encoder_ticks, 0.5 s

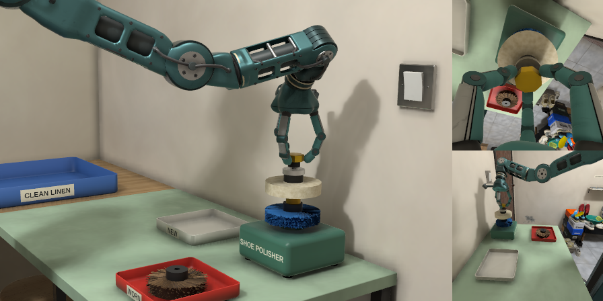R joints -8 58 47 42 -110 90, 621 145 237, 0 0 -100, 35 -94 0, 39, tips 0 -27 153, 25 14 153, -24 14 152. Torso joints 746. Base. Camera 305 -1165 479, 13 98 -17, 99 -13 1
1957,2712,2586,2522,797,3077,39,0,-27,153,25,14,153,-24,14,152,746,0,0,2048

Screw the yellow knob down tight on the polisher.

1955,2608,2808,2473,932,3430,21,0,-12,145,6,3,143,-6,3,142,746,0,0,2048
